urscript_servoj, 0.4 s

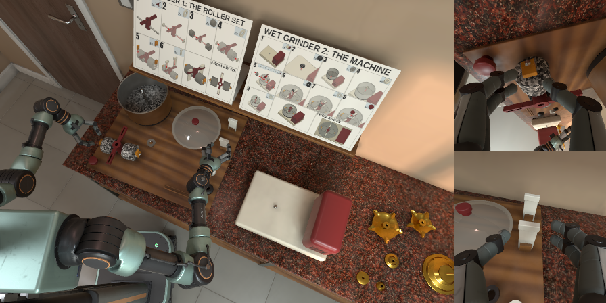R joints -20 39 101 -22 -29 146, 517 -495 135, 85 -32 -42, -26 -95 18, 58, tips 0 -38 146, 12 37 146, -12 37 146. L joints 35 -6 58 24 -99 151, 561 78 102, -14 -46 -88, 83 -54 15, 36, tips 0 27 146, 12 -26 147, -12 -26 146. Torso joints 780. Base. Camera 15 -539 1300, 38 1 -92, 3 -100 0
servoj([-0.3507, 0.6745, 1.7545, -0.3873, -0.5031, 2.5517]) # right
rq_move(138) # right
set_thumb([0.000, -0.038, 0.146]) # right
set_index([0.012, 0.037, 0.146]) # right
set_middle([-0.012, 0.037, 0.146]) # right
servoj([0.6057, -0.0987, 1.0075, 0.4149, -1.7238, 2.6330]) # left
rq_move(183) # left
set_thumb([0.000, 0.027, 0.146]) # left
set_index([0.012, -0.026, 0.147]) # left
set_middle([-0.012, -0.026, 0.146]) # left
set_torso([0.780])
set_base([0.000, 0.000, 0.0000])

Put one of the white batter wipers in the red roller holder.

set_middle([-0.012, 0.037, 0.147]) # right
servoj([0.6100, -0.0950, 1.0228, 0.4207, -1.7450, 2.6402]) # left
rq_move(184) # left
set_thumb([0.000, 0.026, 0.145]) # left
set_index([0.012, -0.025, 0.146]) # left
set_middle([-0.012, -0.027, 0.147]) # left
set_base([0.000, 0.000, -0.0001])
